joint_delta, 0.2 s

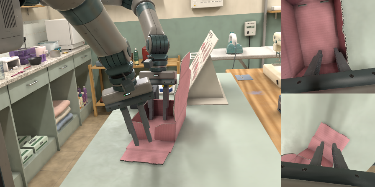R joints 95 21 -130 108 -112 44 -10, 566 -66 51, 17 15 -97, -93 -29 -21, 27. L joints 85 38 -120 101 85 -49 -30, 562 189 16, -1 -18 -98, -100 6 0, 40. Torso joints 842. Base. Camera 762 -779 406, -25 92 -29, 97 24 -7

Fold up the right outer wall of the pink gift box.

R546483446478620475149487 L487497498489494513498500 T498
